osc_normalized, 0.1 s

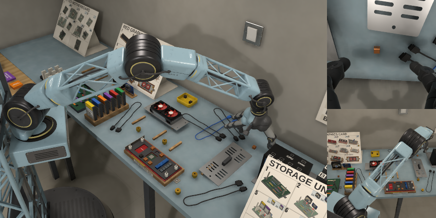R 944 -186 62, 20 17 -96, -52 85 4, 118, tips 0 -74 176, 30 125 157, 0 67 178, -30 125 157. Base. Camera 275 -1038 983, 23 76 -61, 96 -28 0

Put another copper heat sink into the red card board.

[0.000, -0.006, -0.015, 0.006, 0.017, 0.000, -0.34, 0.000, 0.014, 0.000, 0.000, 0.000, 0.000, 0.000, -0.020, 0.000, 0.000, 0.000, 0.000, 0.000, 0.000, 0.000]
